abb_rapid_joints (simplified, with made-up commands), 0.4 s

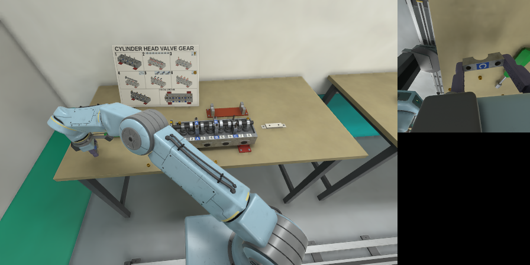R joints -47 65 27 49 -51 84 -66, 445 576 71, 0 -1 -100, 94 34 0, 62. Torso joints 489. Base. Camera 17 179 672, 64 -5 -76, -8 -100 0
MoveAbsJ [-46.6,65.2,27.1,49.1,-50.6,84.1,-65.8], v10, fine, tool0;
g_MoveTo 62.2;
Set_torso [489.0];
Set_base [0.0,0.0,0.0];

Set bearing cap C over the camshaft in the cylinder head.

MoveAbsJ [-44.2,57.0,28.7,50.9,-52.3,92.3,-69.6], v300, fine, tool0;
g_MoveTo 52.5;
